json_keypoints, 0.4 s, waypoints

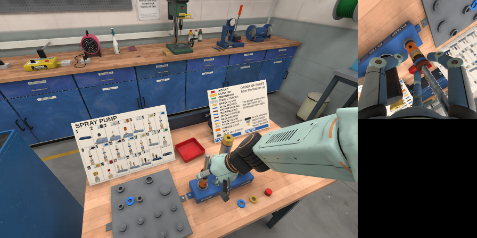R 401 113 134, 29 35 -89, 55 70 46, 48, tips 0 -32 146, 28 16 146, -28 16 147. Base. Camera 62 212 669, 78 2 -62, 3 -100 0
{"arm": {"points": [365.8, 71.0, 240.3, 381.8, 89.7, 118.0, 419.5, 137.3, 149.2], "thumb": [0.0, -31.9, 146.5], "index": [27.6, 16.5, 146.3], "middle": [-28.0, 16.4, 146.8]}, "base": [0.0, 0.0, 0.000]}

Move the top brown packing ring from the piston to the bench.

{"arm": {"points": [366.7, 70.0, 240.0, 383.4, 89.2, 118.1, 420.2, 135.7, 148.7], "thumb": [0.0, -29.5, 146.5], "index": [25.6, 15.0, 146.3], "middle": [-25.5, 15.0, 146.8]}, "base": [0.1, -0.2, 0.000]}
